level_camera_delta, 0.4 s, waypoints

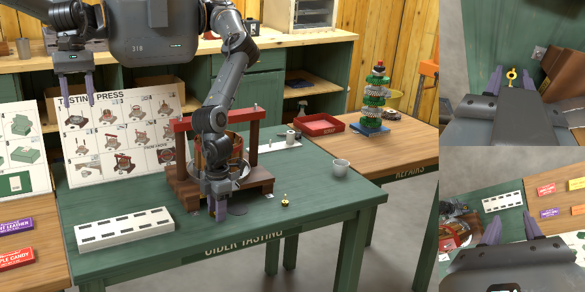R -344 368 1039, 11 94 -32, -94 -1 -35, 47. L -3 723 1086, 0 100 0, -45 0 89, 40. Base. Camera 1518, 0 42 91, 100 -1 0

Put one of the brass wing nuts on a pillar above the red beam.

R500500500501500500500 L500500501500500500460 B500500500
